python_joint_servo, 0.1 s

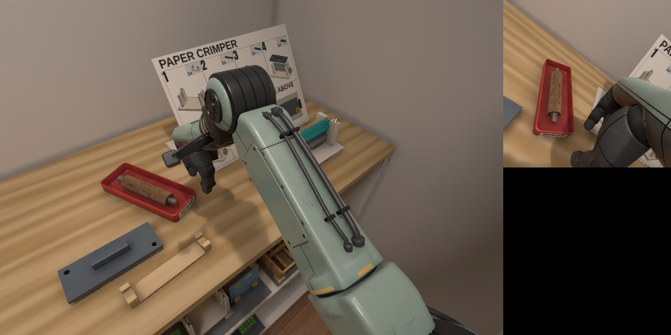R joints -28 3 112 3 -79 -4, 514 259 112, 0 0 -100, 85 53 0, 22, tips 19 28 149, 20 85 150, 8 52 90, -13 49 79. Torso joints 740. Base. Camera 123 191 513, 72 -7 -69, -8 -100 2
arm.servo_j([-0.482, 0.054, 1.958, 0.047, -1.371, -0.072])
arm.gripper.move(0.022)
arm.move_thumb(0.019, 0.028, 0.149)
arm.move_index(0.020, 0.085, 0.150)
arm.move_middle(0.008, 0.052, 0.090)
arm.move_ring(-0.013, 0.049, 0.079)
torso.move(0.740)
base.move(0.000, 0.000, 0.000)

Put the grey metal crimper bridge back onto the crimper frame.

arm.servo_j([-0.609, 0.041, 1.942, -0.026, -1.340, 0.048])
